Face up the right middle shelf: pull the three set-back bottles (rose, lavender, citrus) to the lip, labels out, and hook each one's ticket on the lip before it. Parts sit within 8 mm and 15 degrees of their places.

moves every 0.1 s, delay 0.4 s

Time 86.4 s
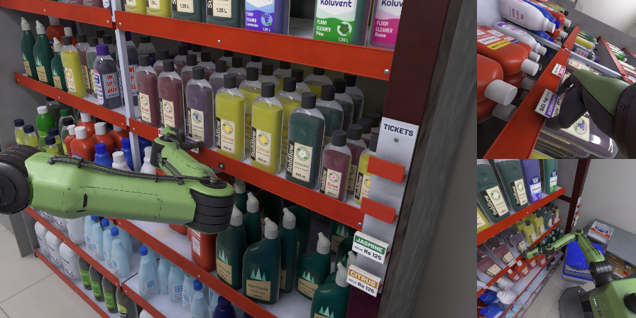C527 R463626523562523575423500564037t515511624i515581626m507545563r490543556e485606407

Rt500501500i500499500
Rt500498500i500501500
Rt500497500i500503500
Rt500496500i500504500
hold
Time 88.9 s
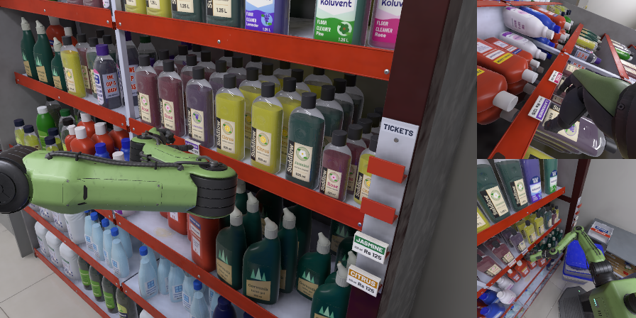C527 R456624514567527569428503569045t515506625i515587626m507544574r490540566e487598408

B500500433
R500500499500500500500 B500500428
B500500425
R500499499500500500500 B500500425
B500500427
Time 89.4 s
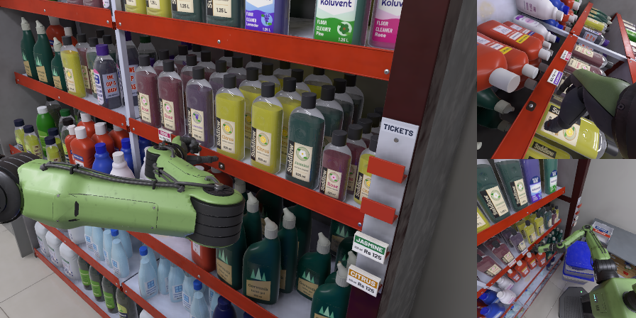C527 R479624495578527556441503581045t515506625i515587626m507544574r490540566e489598388

B500500433
R499500500 B500500440
B500500449
B500500459
R499500501 B500500472
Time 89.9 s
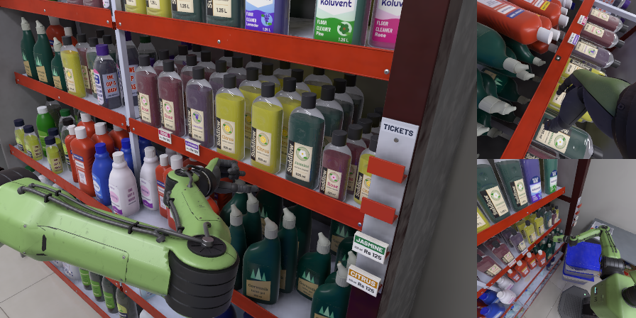C527 R506624458591528531466503594045t515506625i515587626m507544574r490540566e487597352

B500500485
hold
hold
hold
hold
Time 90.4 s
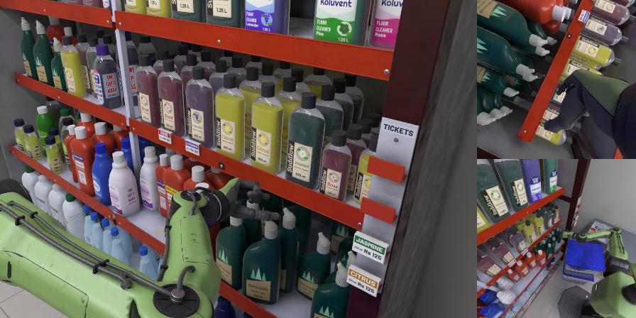C527 R516624434595528517481503598045t515506625i515587626m507544574r490540566e480598330

hold
R505504505500495501500t500495500i500506500
R511507511500490502500
R516509513500486502500
R519509512500484502500
R520507509501483503500
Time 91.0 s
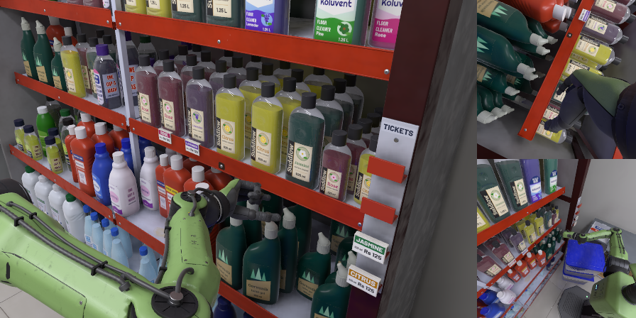C527 R516624433595528517482503598045t515506625i515587626m507544574r490540566e479598329

R519504505501482503500
R517503500501482503500
R514503495502482503500
R510503490502482503500
R507503485503482503500
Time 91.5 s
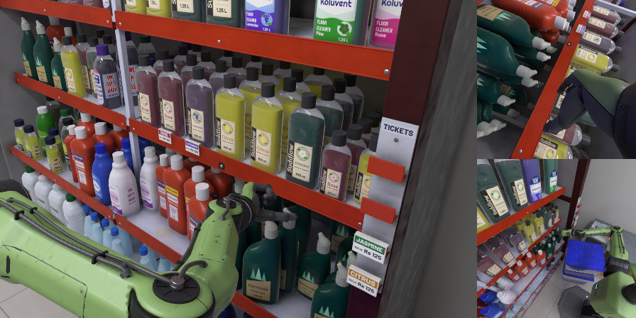C527 R524629440586531540457502591052t515501625i515593626m507544574r490540566e480593330

R504503481504482503500
R500504476504482504500
R497506471505483504500
R495507466506483503500
R493509461507484503500
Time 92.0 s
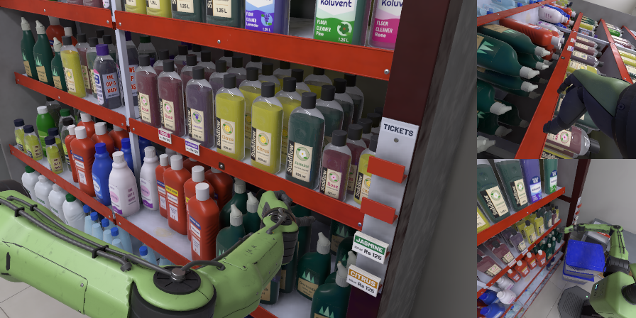C527 R531630439569533565432497573052t515501625i515593626m507544574r490540566e481592330

R492510456507485502500
R494511452507488501500
R497510450507491500500
R504508451506496498500
R511505453505501495500
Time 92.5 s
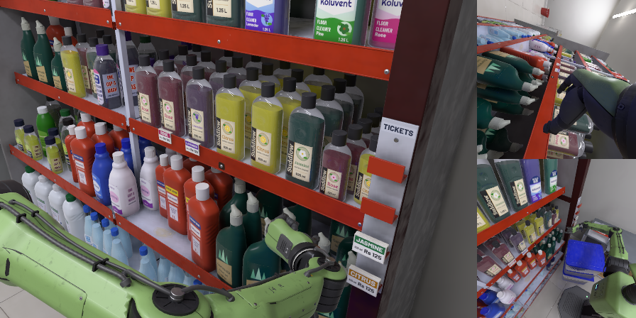C527 R529634421539529587412485545052t515501625i515593626m507544574r490540566e479598329

R522499460503507492500
R531494467501512490500
R538490477501516489500
R540488488501518490500
R535492502499516494500
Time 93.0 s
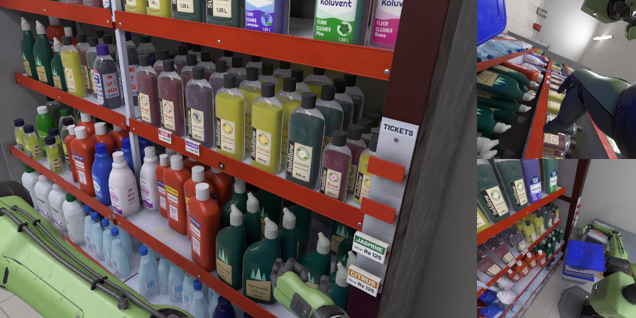C527 R531638395529517594407483532052t515501625i515593626m507544574r490540566e477605327

R527496512497513498500
R518498515497510500500
R512500513497507500500
R506501507
hold
